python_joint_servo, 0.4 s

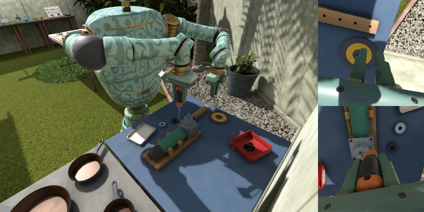R joints 106 11 -99 100 128 -98 12, 411 10 207, 0 0 -100, -96 -26 0, 30. L joints 69 62 -74 122 109 -108 99, 390 274 114, 1 0 -100, -11 99 0, 16. Torso joints 348. Base. Camera 830 -385 585, -67 46 -58, 60 80 -5
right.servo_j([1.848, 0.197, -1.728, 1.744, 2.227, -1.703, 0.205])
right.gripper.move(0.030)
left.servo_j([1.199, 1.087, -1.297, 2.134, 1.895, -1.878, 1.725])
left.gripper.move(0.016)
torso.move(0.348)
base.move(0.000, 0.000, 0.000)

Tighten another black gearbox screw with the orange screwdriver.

right.servo_j([1.855, 0.205, -1.704, 1.746, 2.248, -1.725, 0.176])
right.gripper.move(0.000)
left.servo_j([1.202, 1.088, -1.297, 2.137, 1.899, -1.880, 1.727])
torso.move(0.347)
